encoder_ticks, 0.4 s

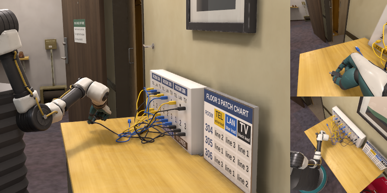R joints 6 11 103 39 -68 12, 481 -174 51, -2 55 -84, 100 3 0, 3, tips 17 34 124, 16 59 125, 7 45 63, -10 42 56, -22 42 51. Torso joints 444. Base. Camera -886 -1275 496, 84 50 -19, 51 -86 -2
2112,2177,3220,2491,1269,2179,3,17,34,124,16,59,125,7,45,63,-10,42,56,-22,42,51,444,0,0,2048

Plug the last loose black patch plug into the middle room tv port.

2091,2201,3250,2466,1295,2243,0,17,46,121,18,47,121,7,46,62,-10,42,56,-21,42,51,444,0,0,2048
